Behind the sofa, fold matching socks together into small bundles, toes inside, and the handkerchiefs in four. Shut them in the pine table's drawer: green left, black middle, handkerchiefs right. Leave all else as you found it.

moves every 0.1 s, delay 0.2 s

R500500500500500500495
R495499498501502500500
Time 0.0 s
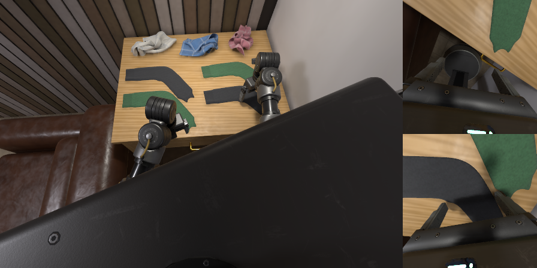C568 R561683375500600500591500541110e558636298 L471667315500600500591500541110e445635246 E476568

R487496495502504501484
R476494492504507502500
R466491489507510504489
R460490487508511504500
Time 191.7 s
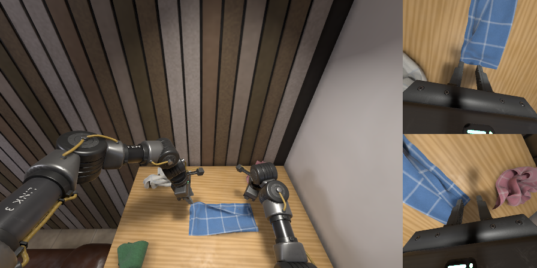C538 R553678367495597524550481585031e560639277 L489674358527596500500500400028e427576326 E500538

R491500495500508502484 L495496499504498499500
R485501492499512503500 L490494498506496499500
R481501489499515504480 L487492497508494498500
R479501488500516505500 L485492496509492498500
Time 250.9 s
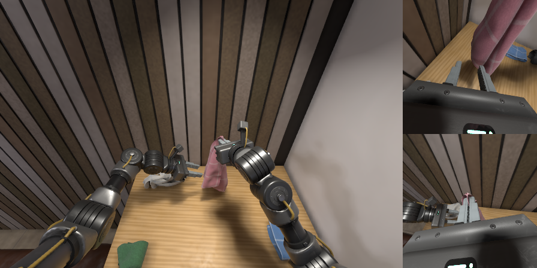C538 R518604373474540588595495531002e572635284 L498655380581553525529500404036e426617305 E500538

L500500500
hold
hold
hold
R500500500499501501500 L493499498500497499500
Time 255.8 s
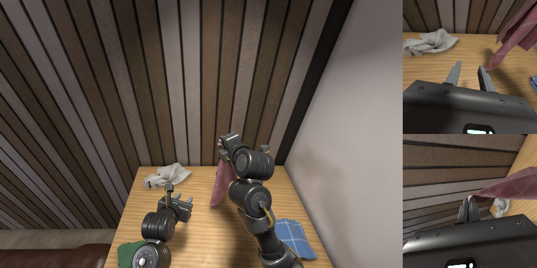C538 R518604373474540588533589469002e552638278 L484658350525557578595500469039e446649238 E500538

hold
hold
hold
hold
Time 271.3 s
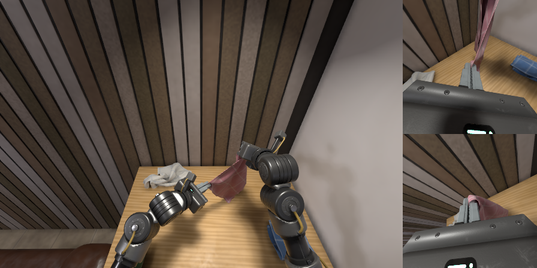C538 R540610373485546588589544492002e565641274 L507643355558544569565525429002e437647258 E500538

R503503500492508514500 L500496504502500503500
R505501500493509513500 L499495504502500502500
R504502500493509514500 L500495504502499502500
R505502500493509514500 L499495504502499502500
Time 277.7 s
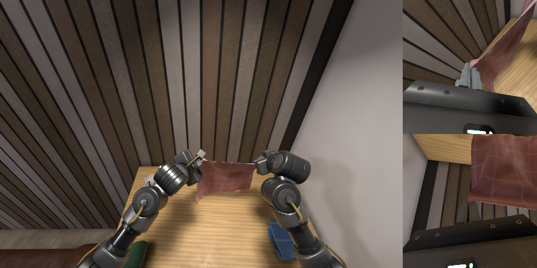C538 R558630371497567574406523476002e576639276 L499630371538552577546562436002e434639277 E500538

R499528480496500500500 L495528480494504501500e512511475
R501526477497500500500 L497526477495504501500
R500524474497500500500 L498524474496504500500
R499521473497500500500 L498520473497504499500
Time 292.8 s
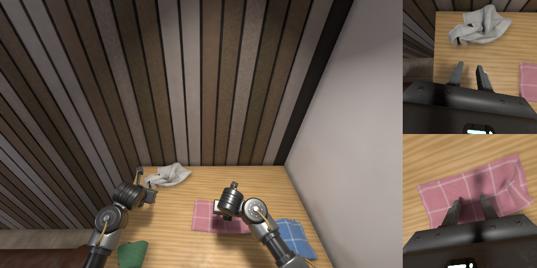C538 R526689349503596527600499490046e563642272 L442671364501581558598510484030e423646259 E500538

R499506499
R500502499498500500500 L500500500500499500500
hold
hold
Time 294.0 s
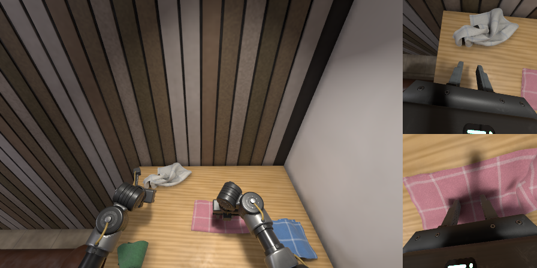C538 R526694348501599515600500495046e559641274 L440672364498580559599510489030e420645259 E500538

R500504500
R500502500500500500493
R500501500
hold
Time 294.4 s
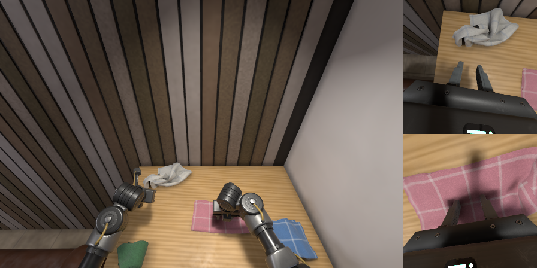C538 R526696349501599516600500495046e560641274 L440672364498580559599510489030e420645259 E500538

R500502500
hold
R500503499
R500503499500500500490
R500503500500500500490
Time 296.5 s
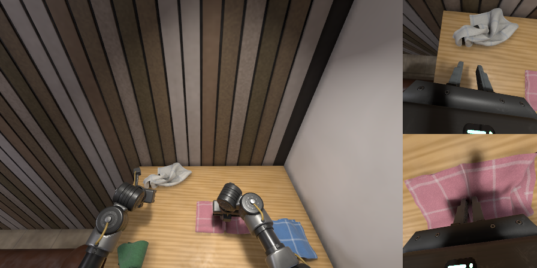C538 R525696349501599515600500495011e560641275 L440672364498580559599510489030e420645259 E500538

R500503500500499500496
hold
hold
R500503499500500500503
R500503499500500500495
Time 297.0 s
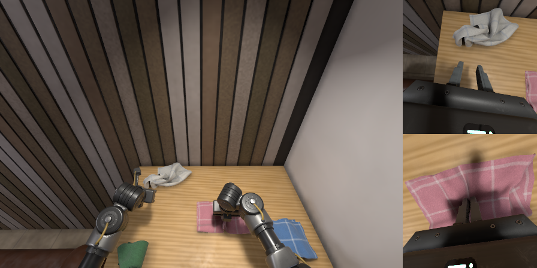C538 R526696349501599516600500495006e560641275 L440672364498580559599510489030e420645259 E500538

hold
R500504499
hold
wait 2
R500499500
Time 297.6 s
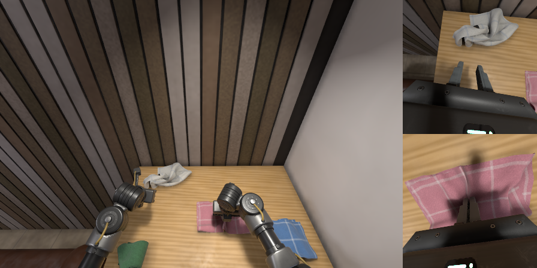C538 R526696349501599516600500495003e560641275 L440672364498580559599510489030e420645259 E500538

R500494500
R500489501
R500485500
R500484500
R500485500
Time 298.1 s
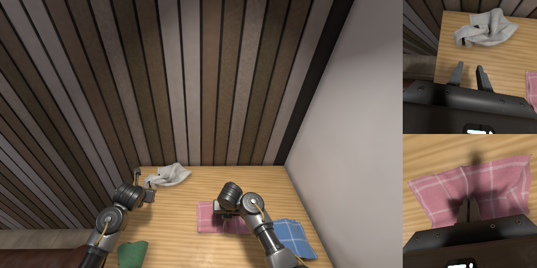C538 R526693349500599515600500496003e557641273 L440672364498581559599510489030e420645259 E500538

R500488500
R501492500
hold
hold
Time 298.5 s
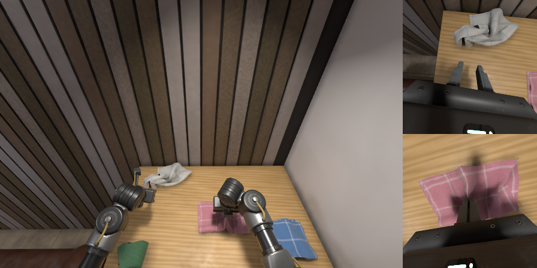C538 R526687349501599516600500496003e554641273 L440672364498580559599510489030e420645259 E500538

hold
hold
R500493500502501499500
R500486500505501498500
R499479500508501497500
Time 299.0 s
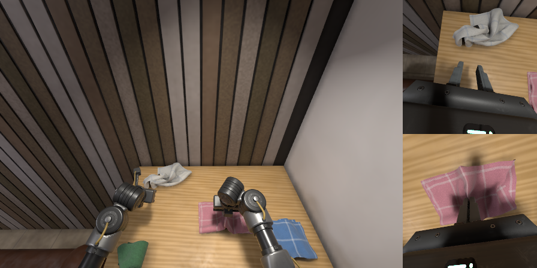C538 R526687349501599516600500495003e554641273 L440672364498580559599510489030e420645259 E500538

R499473500510502496500
R500470500510502497500
R501470500509503498500
R501470500509503499500
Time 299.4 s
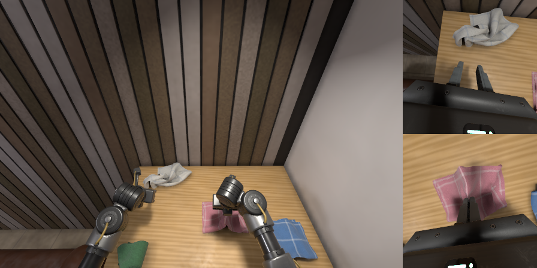C538 R525677349506596527600496493003e557642271 L440672364498580559599510489030e420645259 E500538

R501470500508504499500
R503471500507506501500
R504473500507509502500e499500499
R506482499506511504500
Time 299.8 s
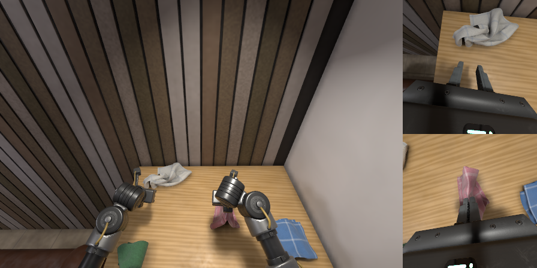C538 R526665349509592538599496488003e558643270 L440672364498580559599510489030e420645259 E500538

R507490498505513506500
R509496497504515508500
R508497497504515509500
R508497496503515509500
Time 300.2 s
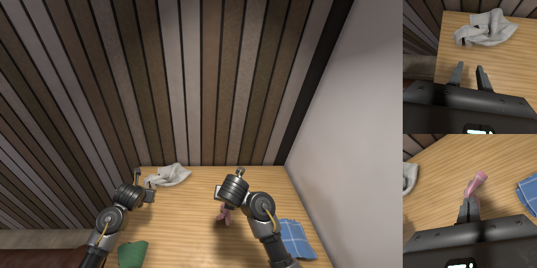C538 R528658348509589544596504471003e560643268 L440672364498581559599510489030e420645259 E500538

R508498496502515509500
R508498496502515509500 L500500500
R509499496502514508500
R509499495502514508500
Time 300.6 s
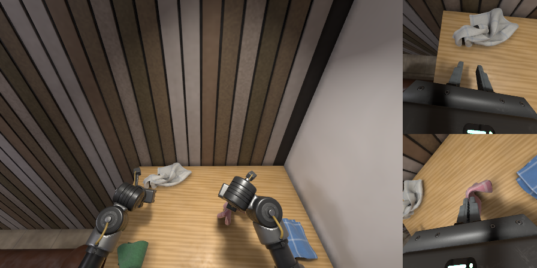C538 R532657347507589546584519450003e562645265 L440672364498581559599510489030e420645259 E500538

R509500495502515509500
R508499495502515509500
R508500495501515509500
R508500494501515509500
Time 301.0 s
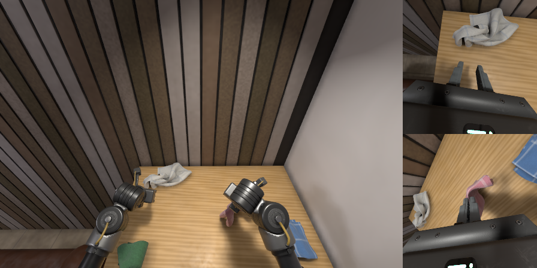C538 R535657345506588547572529437003e565646261 L440672364498580559599510489030e420645259 E500538

R509500495501515509500e501503490
R510500494501515508500e501503490
R509501494501515508500
R509501494501515508500
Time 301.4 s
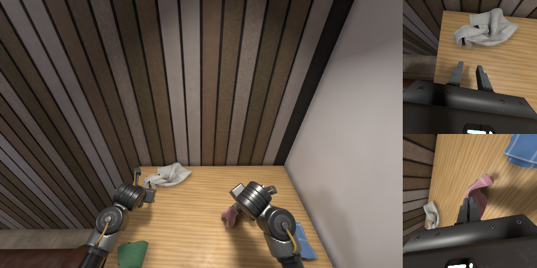C538 R539657343504588547553538424003e565647257 L440672364498580559599510489030e420645259 E500538

R509501494501515509500
R509501493501515509500
R509501493501515509500
R510502493500515509500
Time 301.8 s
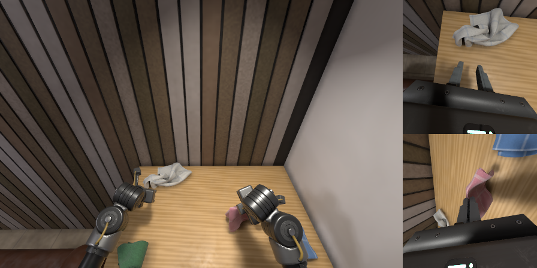C538 R542657340504588547531544416003e567648253 L440672364498581559599510489030e420645259 E500538

R510502493500514508500
R508502494500512506500
R506501495501509505500
R503500498501505503500
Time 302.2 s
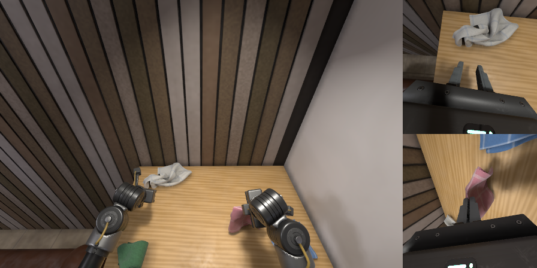C538 R546658337503588547508546412003e568649249 L440672364498580559599510489030e420645259 E500538

R501500499500502501500
hold
hold
hold
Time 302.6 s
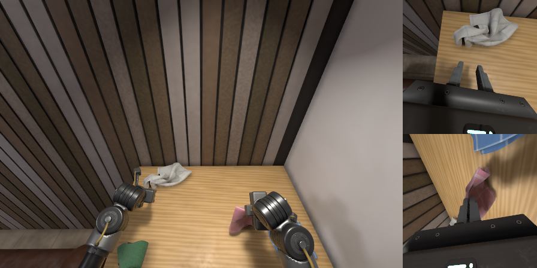C538 R547658337503588547500547412003e568649248 L440672364498580559599510489030e420645259 E500538

hold
hold
hold
R500505499
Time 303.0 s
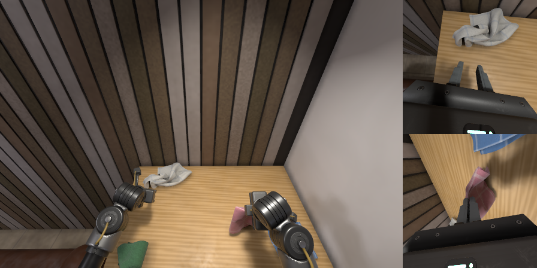C538 R547658336503588547500547412003e568649248 L440672364498580559599510489030e420645259 E500538

R500511498499500499500
R501516492497500498500
R500516486496500498500
R500513479496500499500
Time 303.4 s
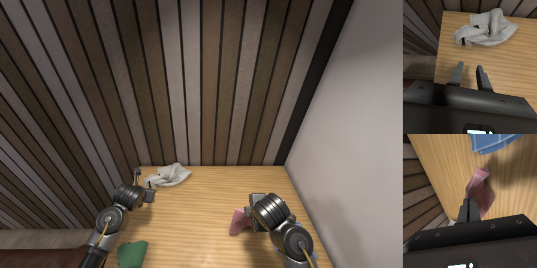C538 R547662335504589546501546411003e571649247 L440672364498581559599510489030e420645259 E500538

R500507476497501499500
R500504473497501499500
R500503473497500499500
R500506473496500500500e496501478
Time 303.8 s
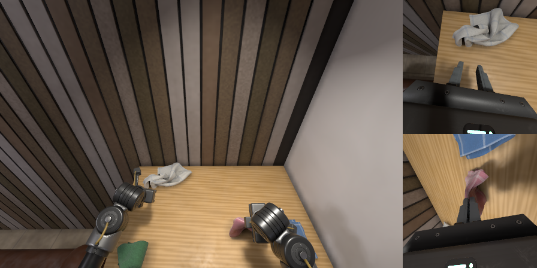C538 R548666326506591541501541409003e574649241 L440672364498580559599510489030e420645259 E500538

R500508474495500500500
R500510474495500500500
R500511475495500500500
R500513476494501500500
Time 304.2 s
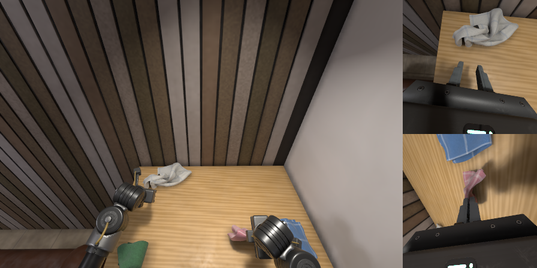C538 R547669315506593536502536407003e573650232 L440672364498580559599510489030e420645259 E500538

R500515477493501501500
R500517477493500501500
R500518478493500501500
R500518479494500501500
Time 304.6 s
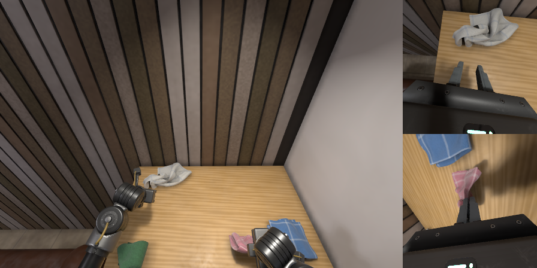C538 R547675306505596528501528404003e572649224 L440672364498581559599510489030e420645259 E500538

R500519481495500502500
R500521482496500502500
R500521484498500503500
R500521485500500504500
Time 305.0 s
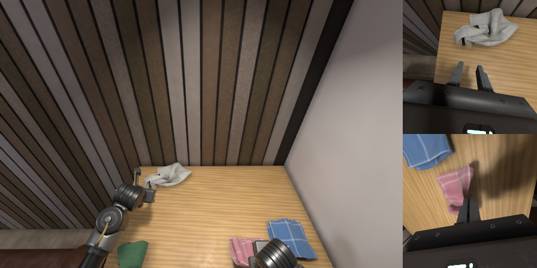C538 R547683298503598520500520402003e572648217 L440672364498580559599510489030e420645259 E500538

R500522487501500504500
R500518490501499504500
R501513493501499503500
R500507496500500502500
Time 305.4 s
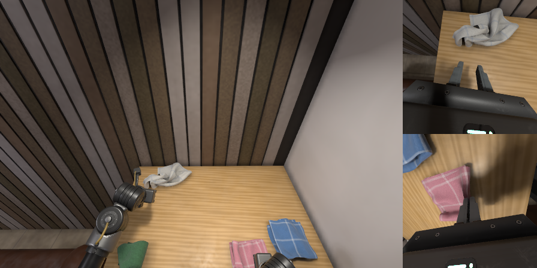C538 R547691293498598521500521402003e574646209 L440672364498580559599510489030e420645259 E500538

hold
hold
R500500500
hold
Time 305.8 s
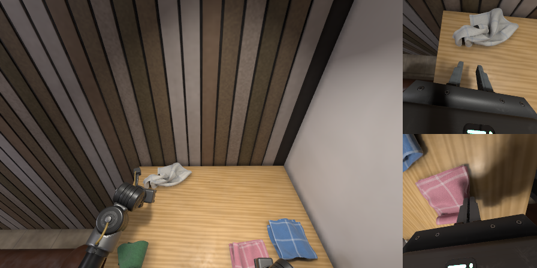C538 R548693292496598521500521402003e573646207 L440672364498580559599510489030e420645259 E500538

R500500500500500500510
R500500500500500500507
R500499500500500500511
hold
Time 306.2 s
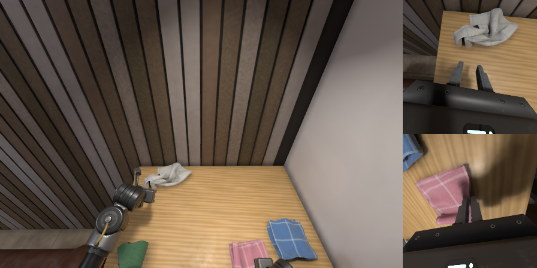C538 R547693292496598521500521402013e573646207 L440672364498580559599510489030e420645259 E500538

R500498500
hold
hold
hold
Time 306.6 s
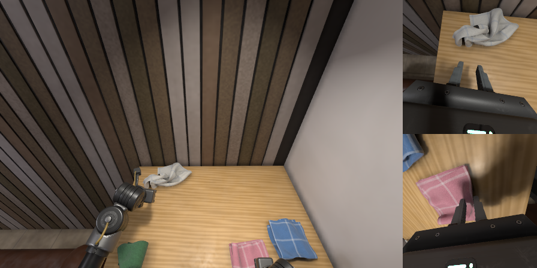C538 R547692292496598521500521402018e573646207 L440672364498580559599510489030e420645259 E500538

hold
R500492500499500499500 L495500502
R500484500497499498505 L489501505500501499500
R499474503497496496500e481504510 L482503508500502498500
R499470506498493494507e487505516 L478505509499503497500
R501473511501490493500e500505520 L480505508500502498500
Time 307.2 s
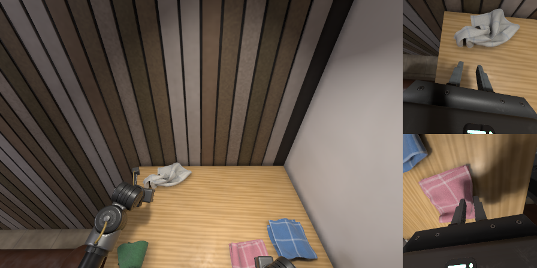C538 R547688292498598519501519402018e568647209 L437672366499580559599509489030e423646259 E500538

R501480515503487493500 L485505507500501499503
R502486518505485492500 L489503505501501499500
R501489519505485493500 L492502504
R501491520505485493500 L493502504
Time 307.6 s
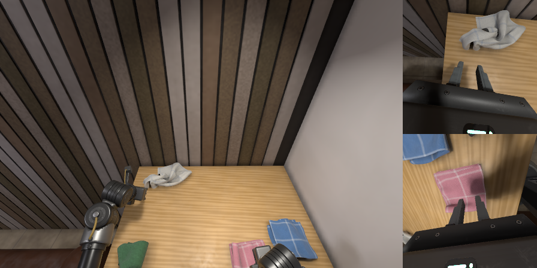C538 R548678297505597522521521404025e570648217 L430674369504580559599506486031e427645261 E500538

R500492519505484493504 L493503504501501500500
R500492519504484494500 L492503504e503499503
R500491519503484494505 L492503504501501499500e503499503
R499491518502484494500 L494502505e501499505
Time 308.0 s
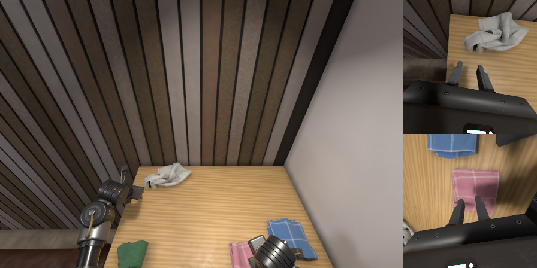C538 R548674304509595530541524412025e575649225 L427675370505580560599506484033e427645262 E500538

R499492518501483494500 L493502505501501500503
R498493517501483494500 L494502505
R498493517501484493500 L493502504
R498493517501484493500 L494502504500501499500
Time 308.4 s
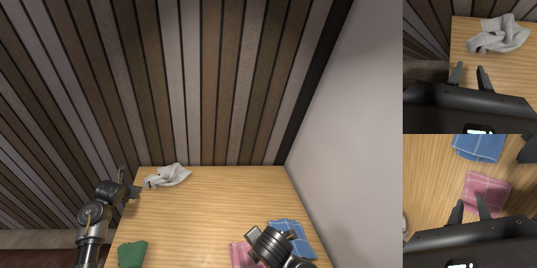C538 R547671312509594534562521425030e573650231 L424676372506579561598505483035e427645264 E500538

R498493517501484494503 L495503504
R497494517501484494500 L496503504501501500500
R497494517501484493504 L495502504501501500500
R496495517501484493500 L495502504
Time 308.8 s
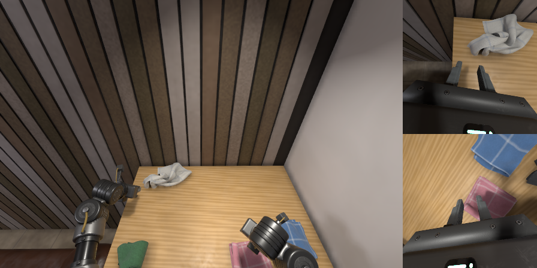C538 R547668319509592537579516441030e572650237 L422677374507579561598505482036e426644266 E500538

R496496518502484493500 L496502504500501500503
R495496518503483493500 L497503504500501500500
R495496518503483494500 L497503504
R493496518503483495500 L497503504500501499500
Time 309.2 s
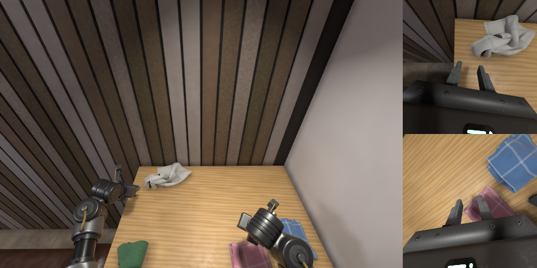C538 R545666326510590541592508461034e572649244 L420678376508578561598505481036e425643267 E500538

R491496518504483496503 L497503503
R489497518505483497500 L497503504500501500500
R488497518506483498500 L497503504500502500500
R488498518506484498500 L498503504
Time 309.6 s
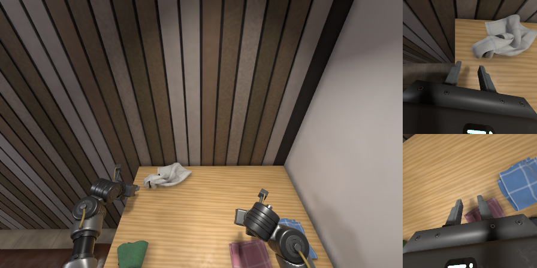C538 R542665333505588548599503485037e573649248 L419680377510578561598504480039e424642269 E500538

R488498518506485498500 L498503503
R490498515506487498500 L499503503501501500500
R492499511505490499500 L499502502
R496500505
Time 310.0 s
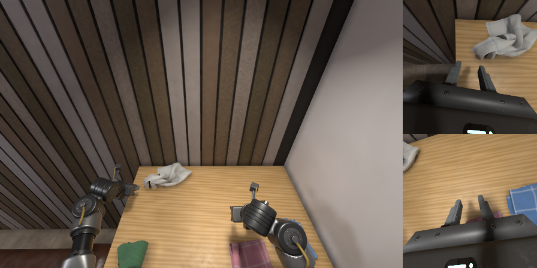C538 R537664341497584555600500507037e576647253 L418681379511578561597504478039e423642271 E500538

R498500502
hold
hold
hold
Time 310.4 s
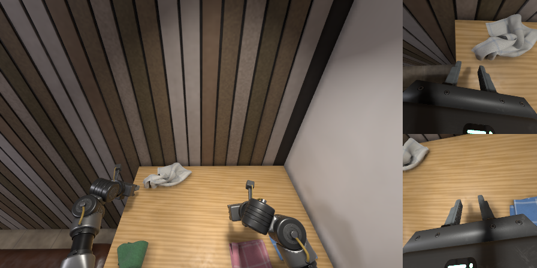C538 R535664343494582557599499513037e579647255 L418681379511578562597504477039e422642271 E500538

L501501504499499499500
L502501509498498499494
L504502516498497498500
L506504520498497498490
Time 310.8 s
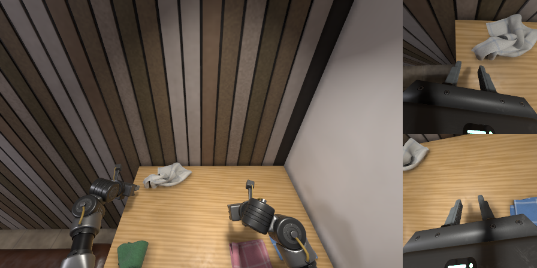C538 R535664343494582557599499513037e579647255 L418682380511578561598503478039e423641273 E500538

L507506521498497498500
L506507520498497499496
L507509520498497499500
L507510519498497500500
